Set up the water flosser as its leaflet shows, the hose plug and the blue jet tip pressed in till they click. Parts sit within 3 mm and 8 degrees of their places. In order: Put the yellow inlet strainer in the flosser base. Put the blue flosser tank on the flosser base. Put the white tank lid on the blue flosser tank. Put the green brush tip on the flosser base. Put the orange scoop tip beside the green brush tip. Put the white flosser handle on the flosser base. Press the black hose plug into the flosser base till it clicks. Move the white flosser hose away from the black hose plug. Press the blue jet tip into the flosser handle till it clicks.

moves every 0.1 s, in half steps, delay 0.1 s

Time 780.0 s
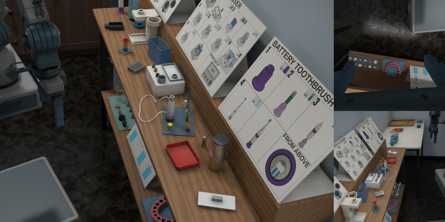C539 R432694480500600500447500585110e392593547

hold
R509502505
R521508513
R542514525501498497500
R565522539503496497500
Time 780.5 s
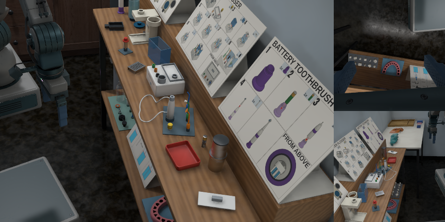C539 R435695482500600500447500585110e393593548

R583526549506496493500
R594530555508494492482
R597528558507492490500
R600526559508492488474
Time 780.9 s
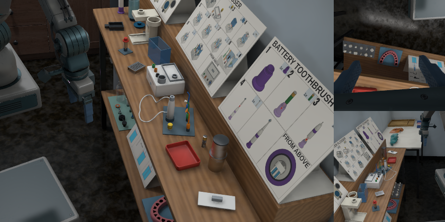C539 R453701493505600504444499583092e400595548

R600524559508492488500
R599524557510492487477
R600524559510492487500
R598524560510492487491
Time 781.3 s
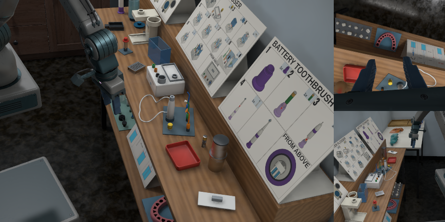C539 R475706505513599511439499579044e410600548

R598524560510492487500
R599526557508492488500
R599528557509492490500
R595532559509492490500e555544506
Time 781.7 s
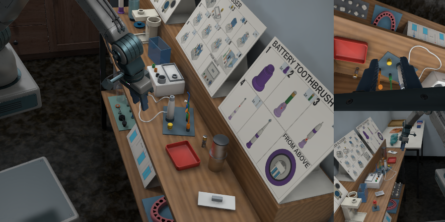C539 R496712517520596518434499575034e420606548

R586538552507494490500e553544507
R572542545503496492500
R549540531502498495500
R528532518
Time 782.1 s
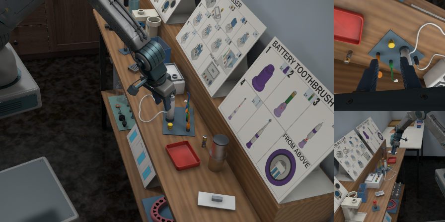C539 R513720528524594523431500573034e431616549

R512518508
hold
hold
hold
hold
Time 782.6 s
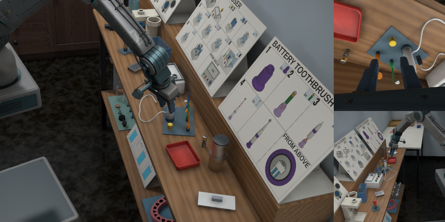C539 R515723529525594523431500572034e434619549

R497492497
R494488496
R495502502
R500526509
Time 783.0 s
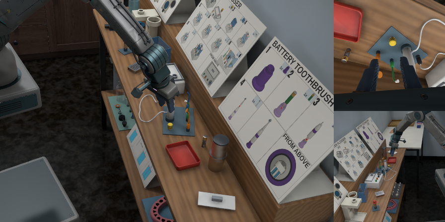C539 R515722529525594523431500573034e434618549

R505552517
R511566519503500501500
R512566519
R513556514
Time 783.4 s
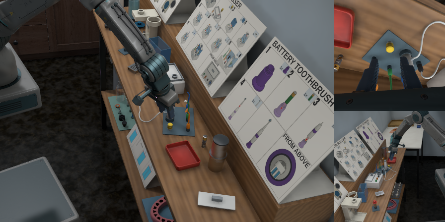C539 R516733532524594524431499573034e437622548

R507540512
R505524507
hold
R500502500
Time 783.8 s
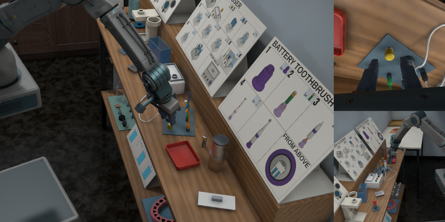C539 R518741534524594524431499573034e441628547

hold
hold
R503510503
R505520507
R508528508
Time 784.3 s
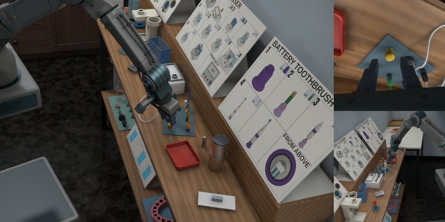C539 R518742534524594524431499573034e442628547

R508528508
R508526508
R505520507
R503512503
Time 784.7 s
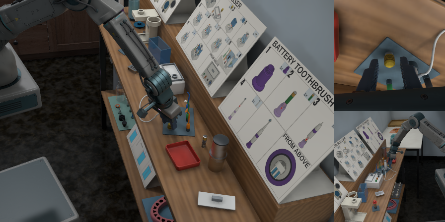C539 R519748536524594524431499573034e444632547

hold
R500502500
R500500500500500500466
hold
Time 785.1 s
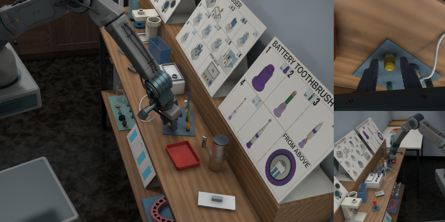C539 R520749536524594524431499573034e445634547

hold
hold
R500498500
R498488501
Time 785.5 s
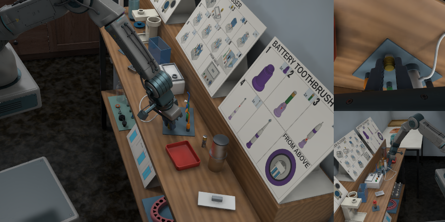C539 R520749536524594524431499573017e445634547

R497472503
R482456514
R467446530
R450444550e455436537
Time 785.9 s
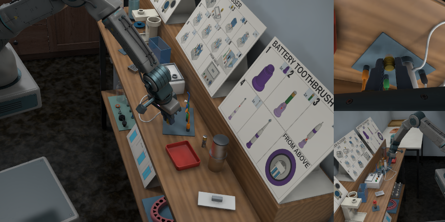C539 R517743538524594524431499573017e443629548

R443446569e449434544
R449452588500496500500e451442548
R464460597500490500500e460456548
R485468605501486502500
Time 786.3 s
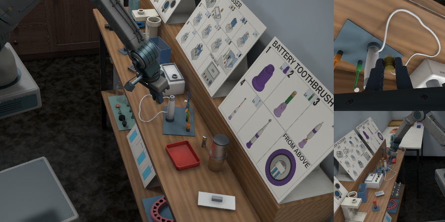C539 R507731554525594524430500571017e432616557

R506474609501482502500
R527482606500480500500
R541488604500478500500
R550496600500478500500
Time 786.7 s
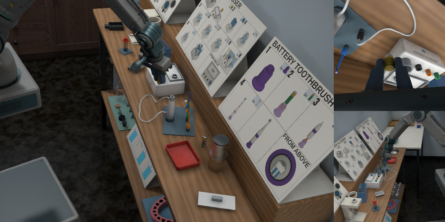C539 R510727577521594527421499561017e430613567

R557502595500480500500
R553512582500484500500
R546518565501488497500
R531522541501492497500
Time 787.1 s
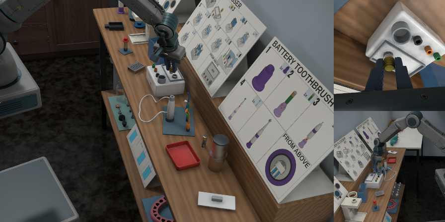C539 R521728595516594530413499550017e437622576

R516520521
R505512507500498500500
R501504502
hold
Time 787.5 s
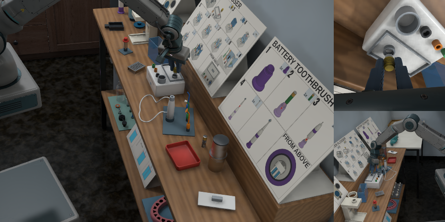C539 R524731599516594530412499547017e441627578

hold
R499504498
R497508497
R497510499
R500508500
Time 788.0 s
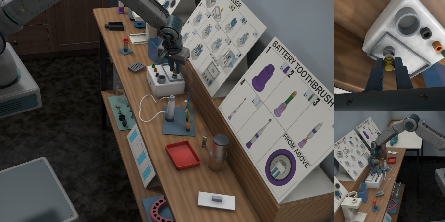C539 R524732599516594530412499547017e441628578

R500508500
R499508498
R499510498
R499510498e503506507
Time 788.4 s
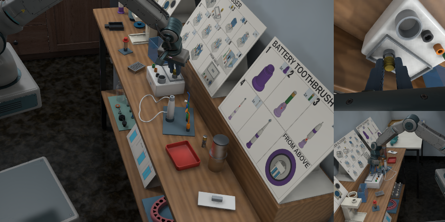C539 R524734599516594530412499547017e442628578

R500508500
R500504500
hold
hold
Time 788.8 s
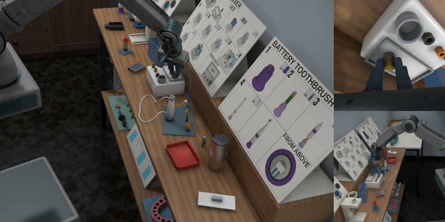C539 R524736599516594530412499547017e442629579

R500500500500500500513
hold
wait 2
R500498500
R501486502
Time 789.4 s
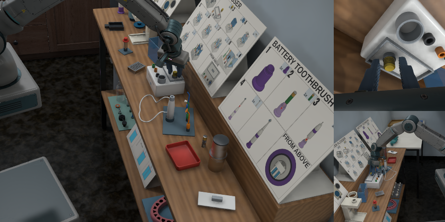C539 R524736599516594530412499547030e442629579

R502474504
R501464508500504500500
R500460515501510502500
R492460532500526504500
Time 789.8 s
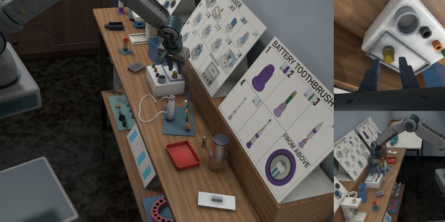C539 R524731600516594530412499548030e441627579

R485466546500544509500
R479476553500556511500
R480482550499562513500
R481486546499566513500
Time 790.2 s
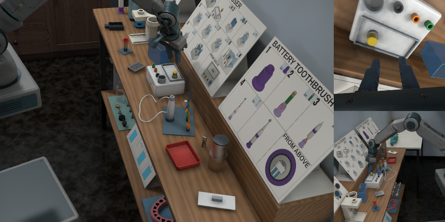C539 R522724609519595525430495571030e435623588

R481488546499566513497
R480490544499566513500
R481492541499566513500e473516564
R480496539501566513497e474520561
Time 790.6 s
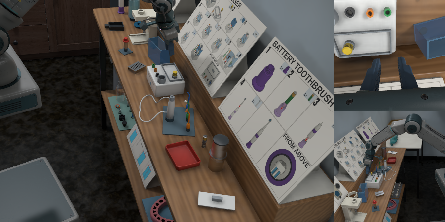C539 R518721618519597516471490595027e428623601

R481496541501566513496
R481496541499566513500
R479498542499566513500
R477500543499566513500
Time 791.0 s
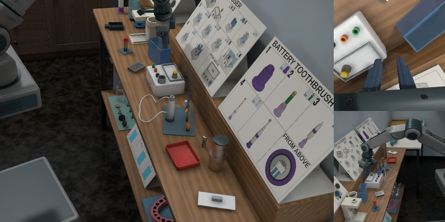C539 R514720627515599507520490597023e424628613

R476502545499566513500
R476506550499566513500
R474510551499564513500
R474516551500558511500
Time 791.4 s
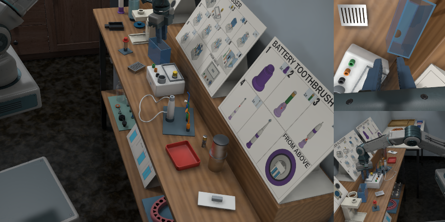C539 R509721637507600501564495576023e422635622

R476520545501548508500
R482522534501530506500
R490520517500516504500
R495510509
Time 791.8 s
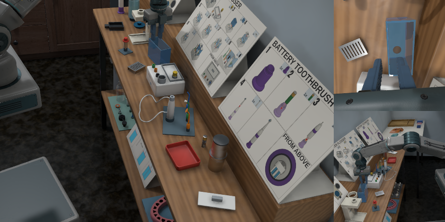C539 R504725646500600500587500550023e421641627

hold
R500500500
hold
hold
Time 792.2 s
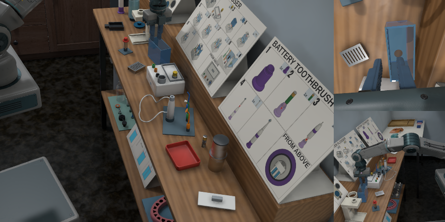C539 R504726647499600500588500547023e421642627

hold
R498514501
R497530499
R497542499499500498500
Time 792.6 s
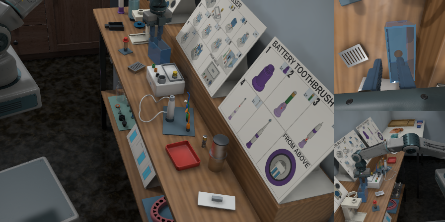C539 R504728647499600500588501547023e421642627

R498544501e499520513
R499540503e501522513
R500532500e503518507
R502518499
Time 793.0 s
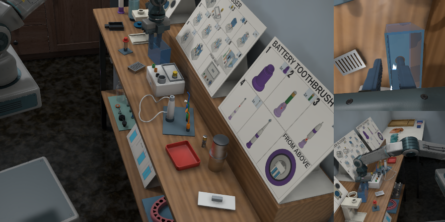C539 R503737648500600500588500548023e422646630

R501508497
R500502500
hold
R500500500500500500477
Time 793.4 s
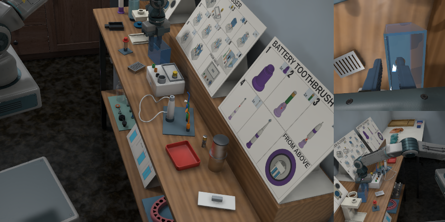C539 R503739647500600500588500547023e422648630

hold
hold
hold
R500498500
R499486498
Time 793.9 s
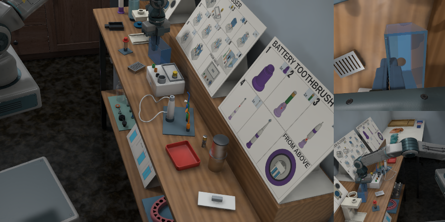C539 R503739647500600500588500547003e422648630

R498468496
R496444480502504499500
R492424462500508500500
R490420437501510502500
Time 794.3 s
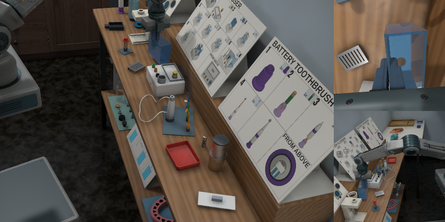C539 R503731645501600500589499546003e421644629

R493430418501512502500
R504442404500514500500
R515452400498514501500
R533466400499512503500e526488465
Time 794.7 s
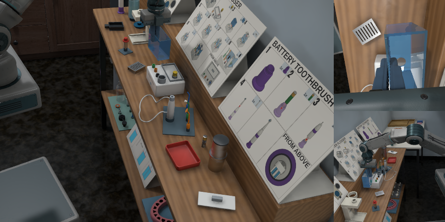C539 R502716627500600500593500538003e418631622

R548476405501512502500e541504465
R556490419500510500500
R553500437499508498500
R538512462
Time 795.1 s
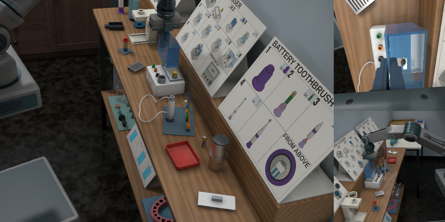C539 R512712608499600500595501530003e425630614

R522516481
R508510492500500500500
hold
hold
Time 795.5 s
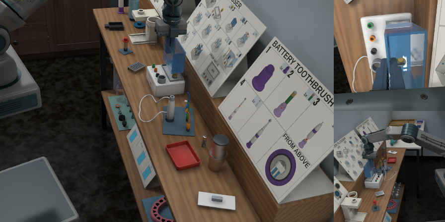C539 R516715604499600500596501529003e430634611

hold
R501504502
R503510503
R503512503
R501510502
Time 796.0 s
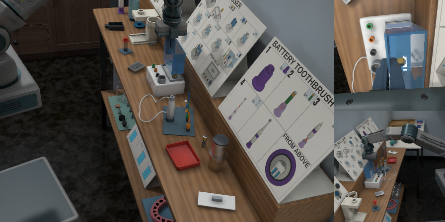C539 R516716604499600500596501529003e431634611

R498508501
R498508501
R500512500
R500516500
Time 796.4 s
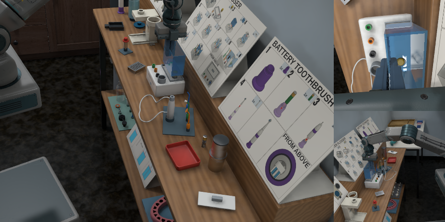C539 R516718605499600500596501529003e431635611

R500516500
R500514500
R500510500
R500508500
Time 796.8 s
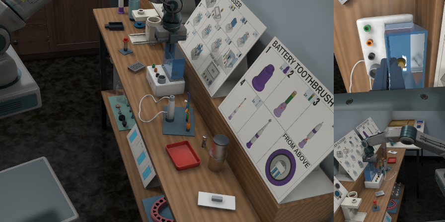C539 R516722605499600500596501529003e432637612

R500510500502498499500
R500512500
R500506500
R500504500
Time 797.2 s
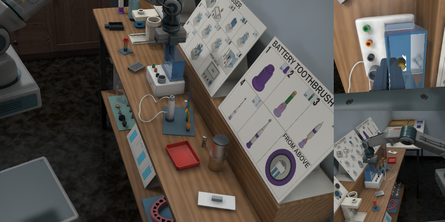C539 R516724604500600500596500529003e432637612

hold
R501502502500500500500
hold
hold
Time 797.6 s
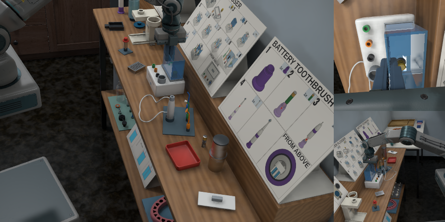C539 R516724605500600500596500529003e432637612

R502502499502500499512
hold
R500500500
hold
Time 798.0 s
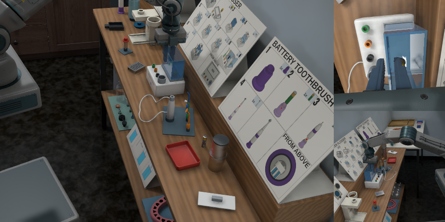C539 R516724605500600500596500529015e432637612

R500496500
R500486500
R500474500
R499458498500498500500
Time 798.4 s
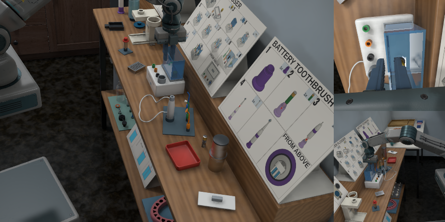C539 R516722605500600500596500529015e432637612

R499450498500492500500
R501456497499474498500
R500468500498452496503e490482493
R500478500498440495500
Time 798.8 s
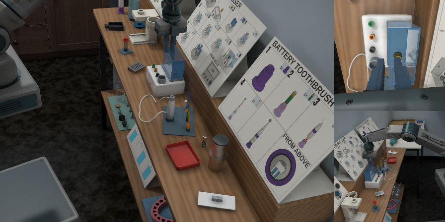C539 R516713604501600500591499542015e430632610

R500480500499436494507
R499482498499434494500
R497484497499434494510
R493488499498434495500
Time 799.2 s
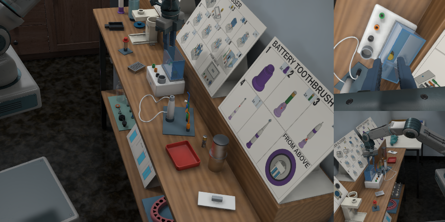C539 R516709604506600501561495579035e428627607

R490490498498434495508
R490492498499434494500
R488494497499434494506
R488492497499434492500e485474480
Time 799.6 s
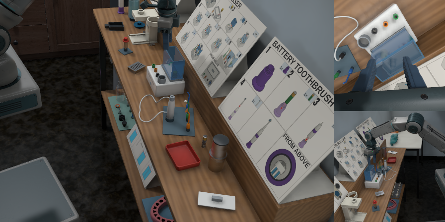C539 R514707604509599504517494598049e425621603

R488490499499434492503
R489490500498432495500
R490488498498434495500
R492486497499434494500
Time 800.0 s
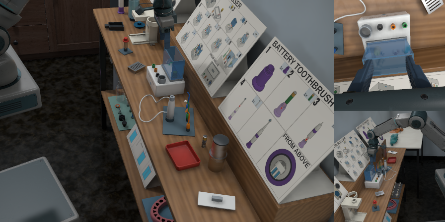C539 R512705604511599508467496594052e422616598

R490484498499436494500
R492484497498444495500
R495484498498452496500
R496486500499466498500
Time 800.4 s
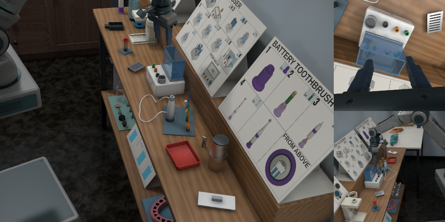C539 R510702603511599512430499571052e421612591

R497488499499480498500
R496492502499490498500
R498498501
hold
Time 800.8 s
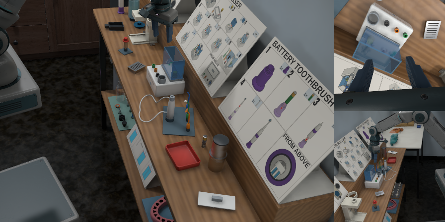C539 R509699603511599513421501561052e420610589

hold
hold
B500500495
B500500487
B500500476
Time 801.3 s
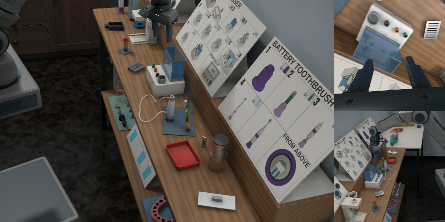C539 R510699603511599513421501561052e420610589

R501500497 B500500466
B500500457
R501500497 B500500450
B500500443
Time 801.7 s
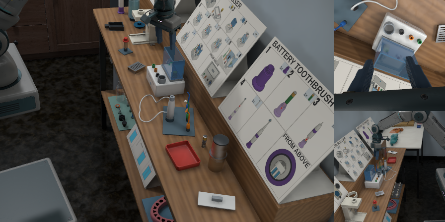C539 R513700589512599512427501568052e423610583

R499500498 B500500436
B500500430
B500500425
R501498497 B500500421
